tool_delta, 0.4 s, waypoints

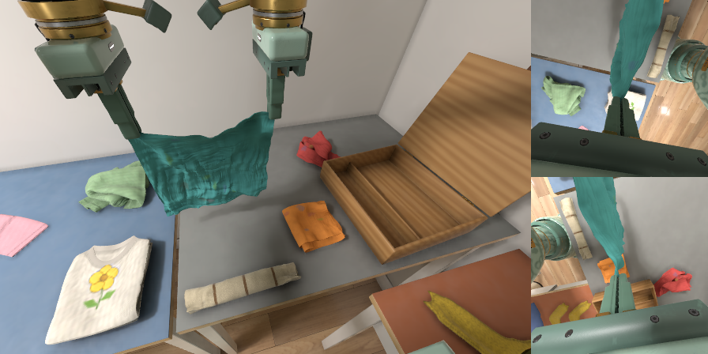R 15 177 332, 0 100 0, -24 0 97, 2. L -204 177 274, 0 100 -1, 25 -1 -97, 2. Base. Head -14 46. Camera 503, 0 72 70, 100 0 0

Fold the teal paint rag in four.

R491466507500500500498 L503535508500500500499 B500500500 E501500
